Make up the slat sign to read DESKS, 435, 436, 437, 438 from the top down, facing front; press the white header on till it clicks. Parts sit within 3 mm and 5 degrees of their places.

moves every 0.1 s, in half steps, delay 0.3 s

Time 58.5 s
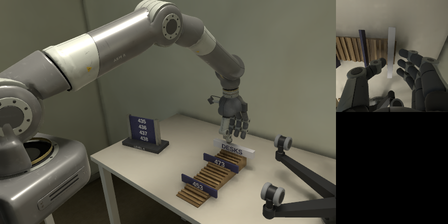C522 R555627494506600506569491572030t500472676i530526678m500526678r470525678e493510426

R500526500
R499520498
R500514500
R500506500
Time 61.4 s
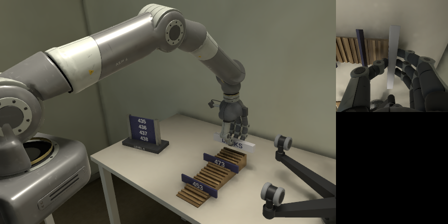C522 R556627494506600507569491572013t500481675i530518677m500517678r470516678e494510425

R448422531500492500500
R431442539498492501500
R419466546498494501500
R413484551500494500500
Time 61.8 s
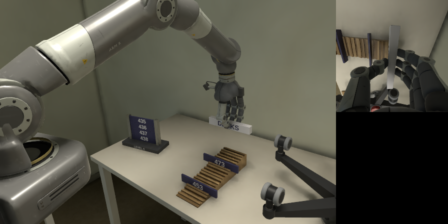C522 R551610496506600507566490575013t500481675i530518677m500517678r470516678e490499424

R410498550500492500500
R410504550500492500500
R410508550501494502500
R410508550501494502500
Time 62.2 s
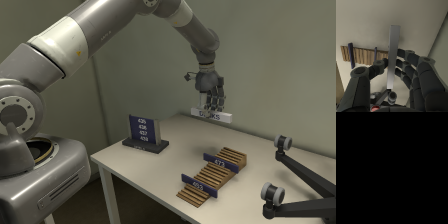C522 R533603506506600508562490578013t500481675i530518677m500517678r470516678e481490427

R411506552500494500500e467502526
R410506550500492500500
R410508550500492500500
R410508550500492500500
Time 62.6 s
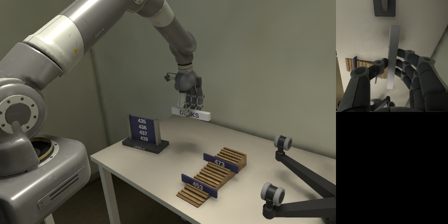C522 R513605517505600508557490581013t500481675i530518677m500517678r470516678e473488433

R410506550500494500500
R410506550500494500500
R411508552
R413508551503498500500
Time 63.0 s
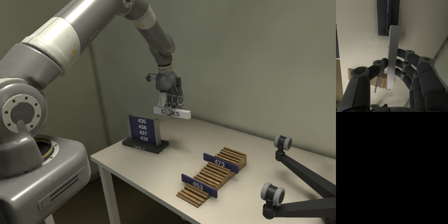C522 R493607528505600508553491584013t500481675i530518677m500517678r470516678e464489440

R419506546
R427504540
R442504533t500537480i500479492m500476490
R454504526
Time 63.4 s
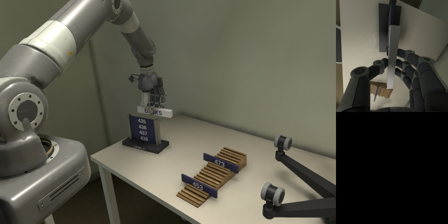C522 R471609541505599509551490586013t500481675i530518677m500517678r470516678e452494448

R470502516
R480500510
R488500507
R492500503
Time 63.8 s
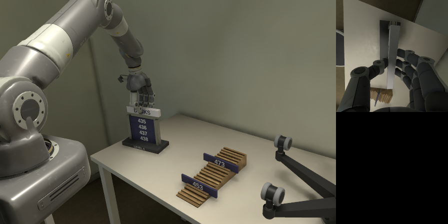C522 R460610547505599509551490586013t500480675i530518677m500517678r470516678e447497452

hold
hold
hold
hold
